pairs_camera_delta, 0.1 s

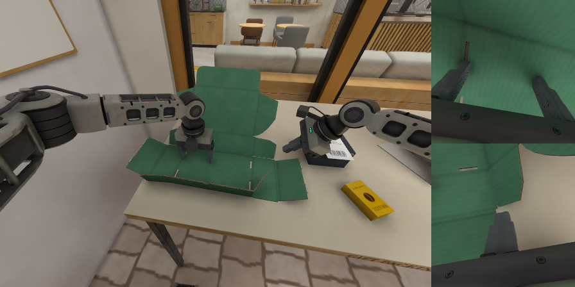R 237 17 536, -42 41 81, 19 -83 52, 0. L -66 50 578, 0 73 68, 99 12 -13, 90. Base. Head 5 43. Camera 444, 0 -73 -68

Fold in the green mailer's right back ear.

R: position x=+8 y=-25 z=+41 rotation rx=+0.9 ry=-0.4 rz=+0.4 | L: position x=-1 y=+12 z=+7 rotation rx=-0.5 ry=+0.4 rz=+0.5 grip=+1 | base forward=+0 left=+0 turn_left=+0.0 | head pan=-0.1 tilt=+0.0
